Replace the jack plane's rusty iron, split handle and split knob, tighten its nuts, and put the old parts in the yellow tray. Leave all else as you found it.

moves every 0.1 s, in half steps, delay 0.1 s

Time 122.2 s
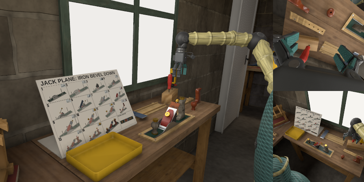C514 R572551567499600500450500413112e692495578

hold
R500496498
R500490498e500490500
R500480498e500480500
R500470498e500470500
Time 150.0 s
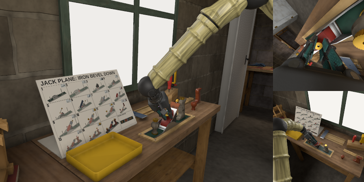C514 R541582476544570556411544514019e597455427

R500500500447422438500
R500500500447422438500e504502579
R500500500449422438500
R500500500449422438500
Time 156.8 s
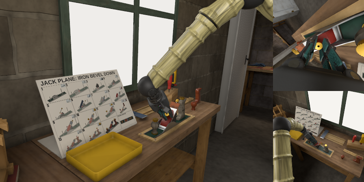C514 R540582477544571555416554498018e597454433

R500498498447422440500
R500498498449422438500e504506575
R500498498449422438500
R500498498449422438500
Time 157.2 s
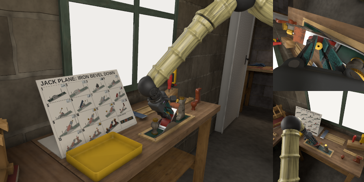C514 R540582477544571556467570437018e597454449

R500498498449422438500
R500498498449422438500e505518565
R500498498449424438500
R500498498451424440500
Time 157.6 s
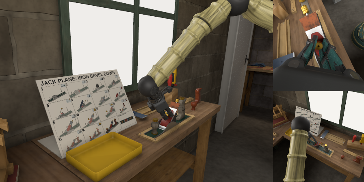C514 R540582477544571555541539418018e599457463

R500498498450424442500e506520549
R500498498450426442500
R500498498452426442500
R500498498452426442500e505522541
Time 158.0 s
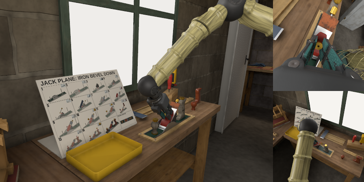C514 R540582477544571555586484452018e600461473

R500498498450424442500
R500498498450424442500
R500498498452424442500e503524532
R498498498452426442500
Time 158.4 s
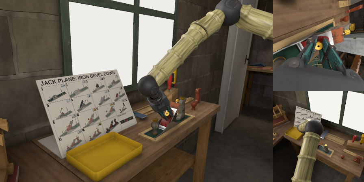C514 R540582477544571555573436524018e601467483

R500498498452426442500
R500498498450424442500e504522528
R500498498452426442500
R500498498467448459500
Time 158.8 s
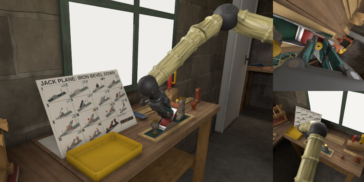C514 R540582477544571555522432570018e602470488

R498498498485478481500
hold
hold
R500498498500500500511
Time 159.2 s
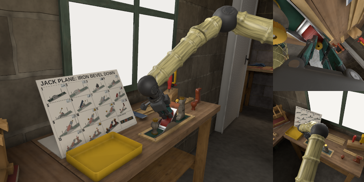C514 R540582477545571555501439579018e602472490

hold
hold
hold
R500500500502502500500
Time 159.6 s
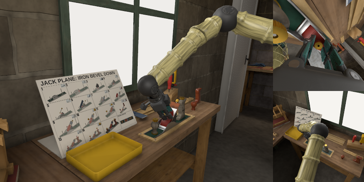C514 R540582476544571555501439579029e602472490

R500500500515522517500e494476469
R500500498535552541500
R500496496546570556500
R500498498548576558500
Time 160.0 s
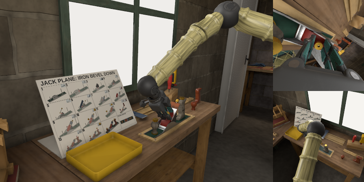C514 R540582476544571555541429558030e601466483

R500500502548576558500
R500500502550576558500e495480465
R500498498550574558500
R502498498550574558500
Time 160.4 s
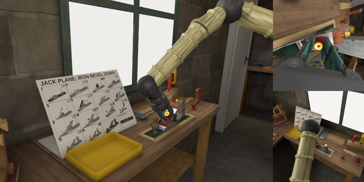C514 R540582477545571555583444504029e600463477

R500498498550576558500e497480460
R500498498549578560500
R500500500549578562500
R500498498551578560500e494484447
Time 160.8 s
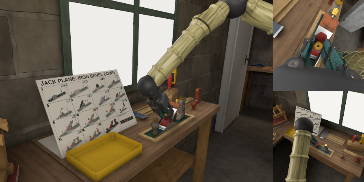C514 R540582476545571555581494442030e599459467

R500498498551580560500
R500500500551580562500
R500498500551578560500
R500498498551578560500e495492439
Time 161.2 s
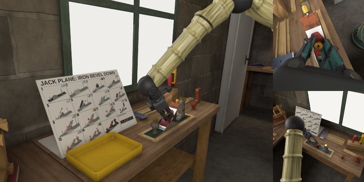C514 R540582477544571555525549416030e598455455

R500498498550576558500
R500500500544570554500e499496460
R500500500540564549500
R500498500544566552500e498500450
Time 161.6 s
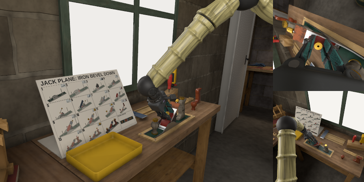C514 R540582476545571554458570443030e597454443

R500498498548572556500
R500498498549578560500
R502500500551580560500
R500500500551578560500
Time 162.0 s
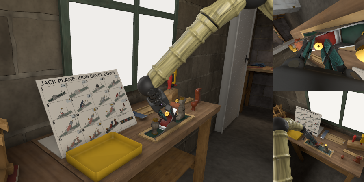C514 R540582476545571554414551503029e597455430

R500500500551578560500e500520428
R500498498548574556500e500518444
R500498500544566552500e500510472
R500500500537556543482e501502492
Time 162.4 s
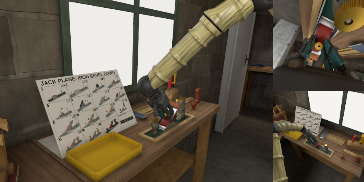C514 R540582476545571554422501563030e596459415

R500500500522532526500
hold
hold
R500500500494492494500
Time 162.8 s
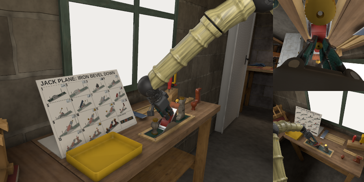C514 R540582476544571555438480576019e597459413

R500500500476464472500e501486540
R500500498458434451490
R500500500449422440500
R500500498447422438500e502482580
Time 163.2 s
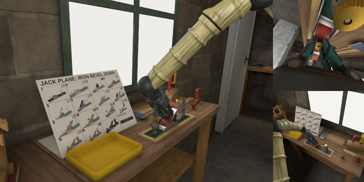C514 R540582477544571555415513551019e597457420

R500500498447422440500
R500500498447422440500
R500500498447422438500e504496581
R500500498447422438500
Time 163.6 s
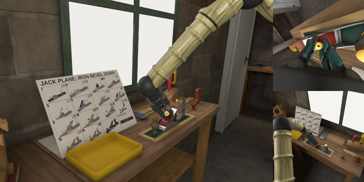C514 R540582477544571555427564476018e597454440

R500500498447422438500
R500498498449422438500e506506575
R500498498449422438500
R500498498449422438500
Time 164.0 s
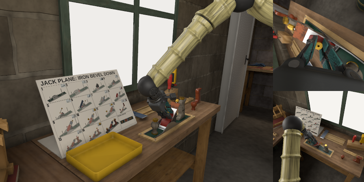C514 R540582477544571555482567428018e598454451

R500498498449422438500
R500498498449422438500e507518563
R500498498449422440500
R500498498450424442500
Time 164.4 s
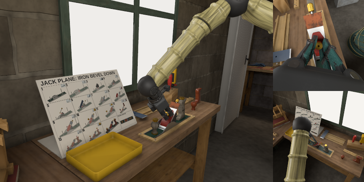C514 R540582476544571555553529420018e599457464

R500498498450426442500e504520546
R500498498452426442500
R500498498452426442500e507522543
R502500500450424442500
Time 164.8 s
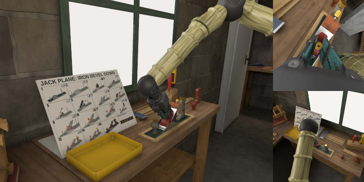C514 R540582476544571555590467470018e600463477

R502502500451424440500
R500500500452424442500e503524534
R500500498452426442500
R502500500452426442500
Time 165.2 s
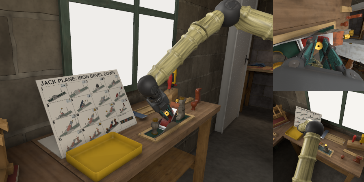C514 R540582476544571555564432536018e601467484

R500500500452424442500e504524528
R500498500450424442500
R500500500461442455500
R502500500482472479500
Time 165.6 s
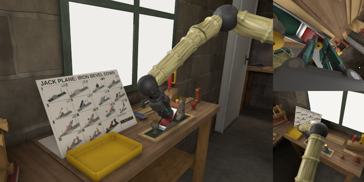C514 R540582476544571555505437578018e602472490

hold
hold
hold
R498496496
R494494494
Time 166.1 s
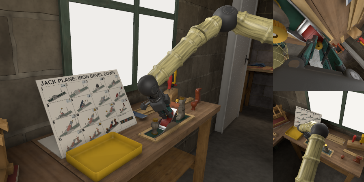C514 R540582476544571555501439579018e602471490

R496494496
hold
hold
hold
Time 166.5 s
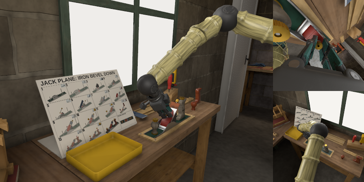C514 R540581476544571555501439579018e602471489

R495492492
R489482487
R481474488496500504500
R476472494491502509500
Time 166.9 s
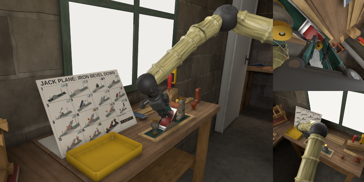C514 R538579474544571554501439579018e602470488

R476478504489504515500
R477486512487506517500e521496538
R475496518484508521500
R474506524480512525500
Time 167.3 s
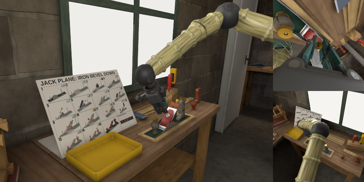C514 R533575475539579547509446583018e605468492

R469520534473516534500
R465534543467520540500
R466544546465524541500
R471546542465524539500e555544593
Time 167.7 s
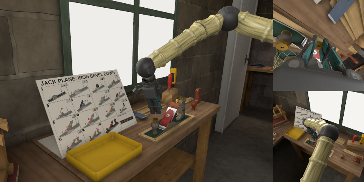C514 R526579482523593528529466590018e612471507

R480540531472518530500
R487534517478514520500
R491534507485510515500
R496538502489506509500
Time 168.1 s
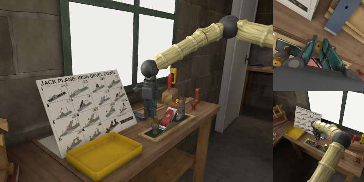C514 R521589489503600503547496588018e622480523

R500536502
R502530500
R502522498
R500514498
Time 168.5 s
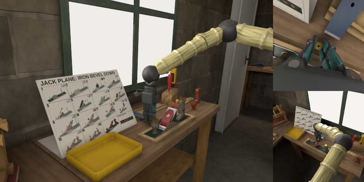C514 R521596490501600500549500587018e622484524

R500504498500500502500
R500502500
R500502500
hold
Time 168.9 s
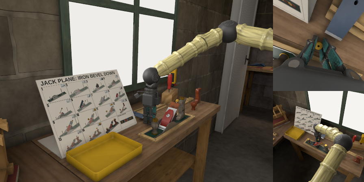C514 R521597489500600500549501587018e622484524

hold
R500502498500500500515
hold
hold
hold
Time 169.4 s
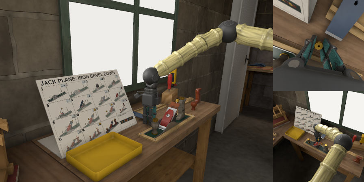C514 R521597489499600500549501587033e622484524

hold
hold
R502492500e504500504
R502478500500500500490e504496504
R500464498502500502489e510482505
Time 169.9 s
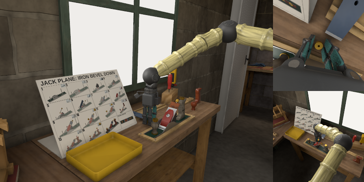C514 R521597489500600500549500587034e622484524

R500456496504500504500e512472503
R503460492505500508500e514468503
R505466490509500513500e518464503
R511462483516500521500e524448502
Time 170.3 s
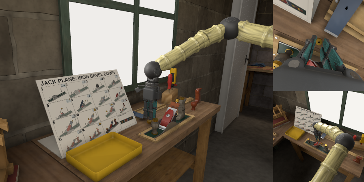C514 R521588489496600502549500587023e625478525

R520454471522500532500e530428498
R531448460527500540500e529416488
R538448453533500545500e524412476
R542456451535494545500e512426469
